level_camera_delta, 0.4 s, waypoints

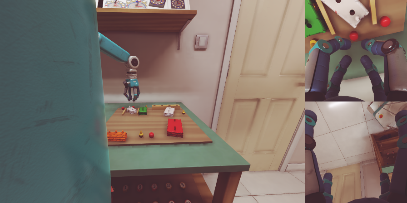R 368 -211 -329, 0 100 0, -51 0 86, 126, tips 0 -73 123, 72 0 123, 0 72 123, -72 0 123. L -128 159 622, -4 100 4, -83 -1 -56, 26, tips 0 19 123, 19 0 123, 0 -19 123, -19 0 123. Base. Head 60 16. Camera 1036, 0 28 96, 100 0 0

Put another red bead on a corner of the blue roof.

R499500500r500500500 L502555501501500500501t500499499i500500500m500500500r500500500 B500500500 E500500
